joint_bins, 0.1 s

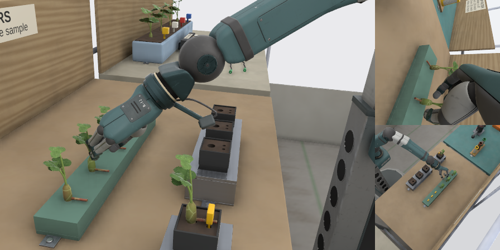R joints 73 36 85 7 -53, 257 -689 899, -34 -53 -78, 84 -54 0, 13, tips 15 27 124, 16 67 125, 6 44 74. Torso joints 490. Base. Camera 771 -493 1199, -91 -9 -41, -12 99 5

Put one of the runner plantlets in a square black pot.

128 128 128 128 128 37 128 128 128 128 128 128 128 128 128 128 128 128 128
